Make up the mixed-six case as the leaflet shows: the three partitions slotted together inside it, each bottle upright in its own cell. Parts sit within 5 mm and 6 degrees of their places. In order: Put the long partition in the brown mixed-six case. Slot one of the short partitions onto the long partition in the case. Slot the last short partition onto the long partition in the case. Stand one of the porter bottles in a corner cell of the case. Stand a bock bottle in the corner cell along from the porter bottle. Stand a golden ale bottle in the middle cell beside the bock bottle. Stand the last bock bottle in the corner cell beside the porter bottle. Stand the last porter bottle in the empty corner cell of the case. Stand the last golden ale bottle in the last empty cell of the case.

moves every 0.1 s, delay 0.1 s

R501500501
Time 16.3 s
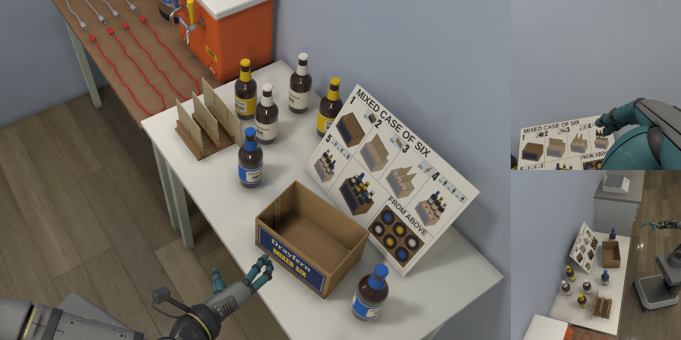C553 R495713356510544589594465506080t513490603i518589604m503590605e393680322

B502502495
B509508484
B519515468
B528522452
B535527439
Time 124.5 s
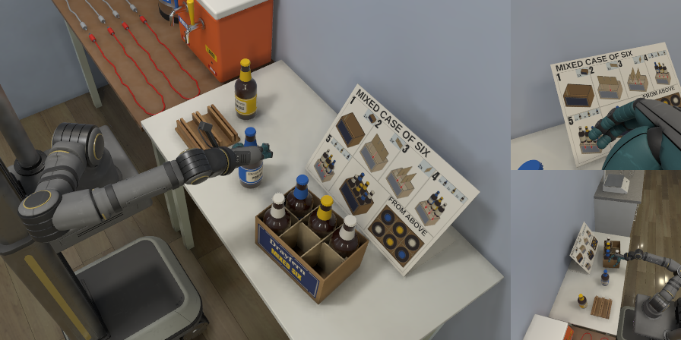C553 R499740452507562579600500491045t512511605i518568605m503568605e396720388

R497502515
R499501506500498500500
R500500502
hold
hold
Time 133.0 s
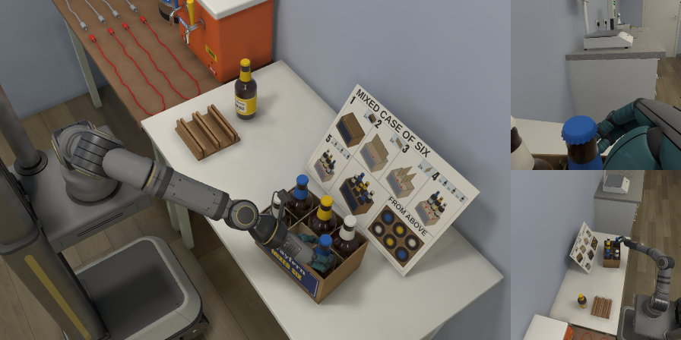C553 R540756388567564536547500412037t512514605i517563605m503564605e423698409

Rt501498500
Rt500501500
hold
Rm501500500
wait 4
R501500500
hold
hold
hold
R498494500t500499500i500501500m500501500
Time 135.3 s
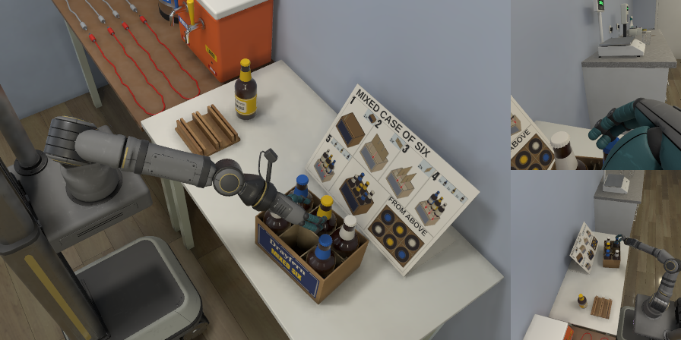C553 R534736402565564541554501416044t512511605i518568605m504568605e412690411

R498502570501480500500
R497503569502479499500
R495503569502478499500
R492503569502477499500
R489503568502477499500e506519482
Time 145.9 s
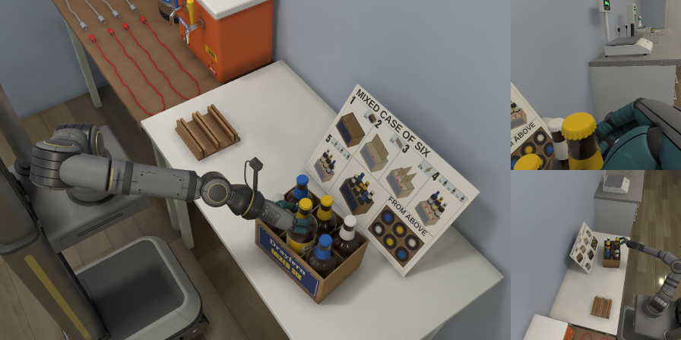C553 R528742402565561546558500419026t513519604i518557605m504558605e405697402

R499532501
R499520501
R500513501t503518495i499489496m500494498
Rt501506499i500496499m500498499
Rt500499500i500501500m500501500
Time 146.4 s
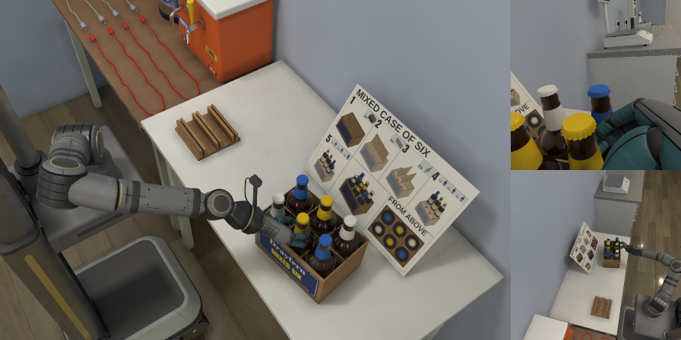C553 R528756402565561547558500419026t512519604i518557605m504558605e407705396

Rt500499500i500501500m500501500
Rt500499500i500502500m500502500
R500501500t500498500i500502500m500503500
Rt500495500i500505500m500506500
Rt500493500i500507500m500507500
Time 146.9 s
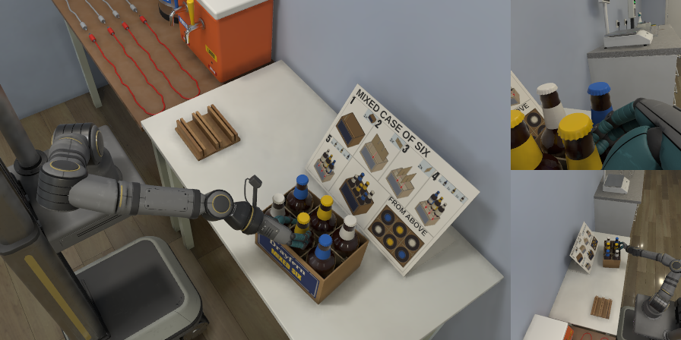C553 R528756402565560546558500419031t512516605i518560605m504560605e407706396

Rt500495500i500506500
Rt500498500
hold
hold
Rt501501500
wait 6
R497493498t500499500i500501500m500501500
R494485496
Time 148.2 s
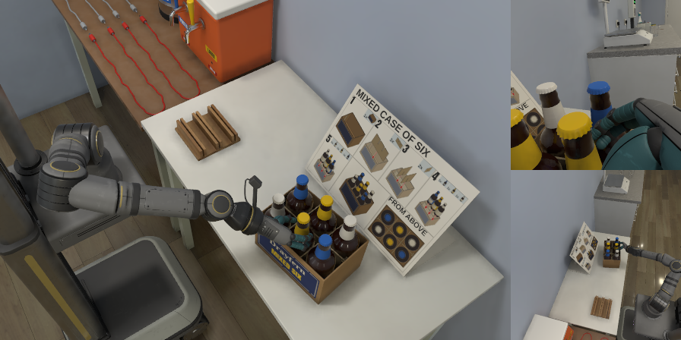C553 R528756402565561546558500419043t513511605i518567605m504567605e407706396

R490474494e491469521
R488466493e492458532
R487457491t500494500i500506500m500506500e485467526
R486449490t500489500i500512500m500511500e476487507
R485446490t500484500i500516500m500516500
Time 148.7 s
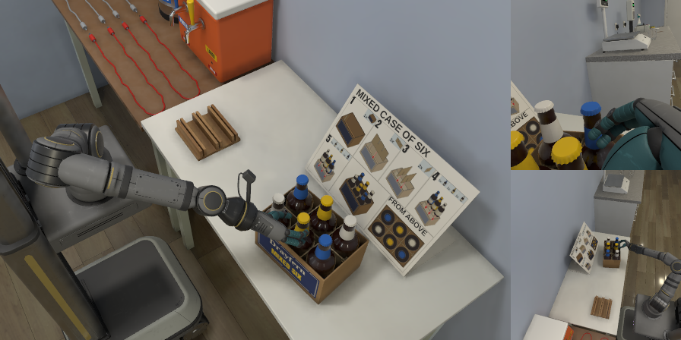C553 R524746399565561546558500419046t513510605i518568605m504569605e403694404

R484445490t500483499i500514500m500517500
R485450491
R488460492i500506499
R492473495
hold
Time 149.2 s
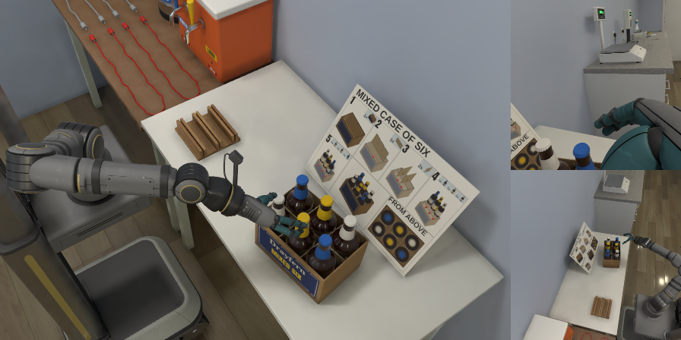C553 R518727395565561546558500419080t513491604i518587605m504589606e393697400

R499494500
hold
hold
hold
hold
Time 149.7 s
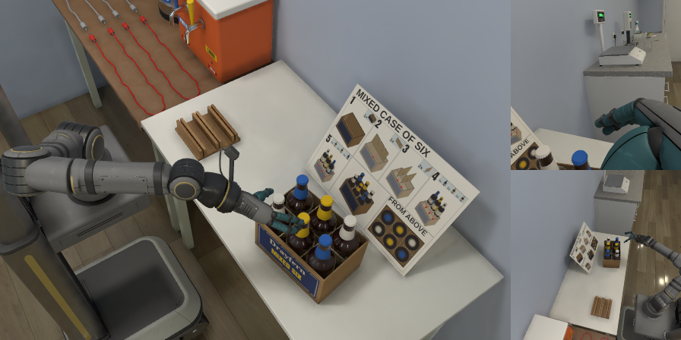C553 R516721394565561546558500419080t513490603i518588605m504590605e391698399

hold
hold
hold
hold
hold
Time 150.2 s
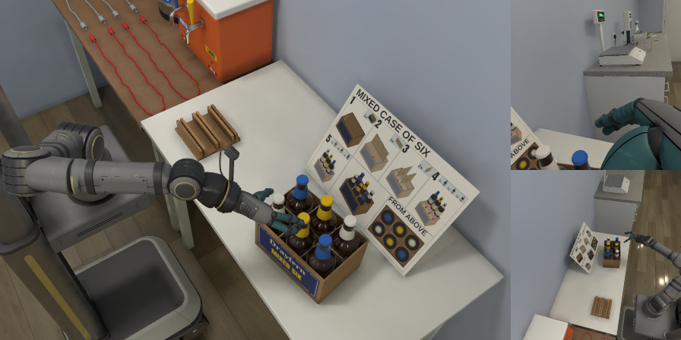C553 R517721394565561546558500419080t513490603i518588605m504590605e392698399

done
